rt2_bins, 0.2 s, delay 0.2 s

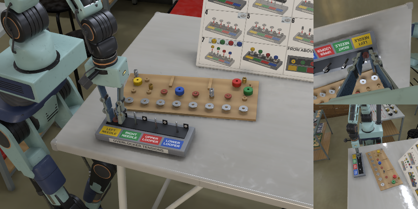R 390 -107 48, 0 0 -100, -99 -13 0, 21. Base. Camera 1003 -885 870, -40 66 -63, 88 46 -8

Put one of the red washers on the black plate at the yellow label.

0 128 127 131 128 128 128 190 128 128 128
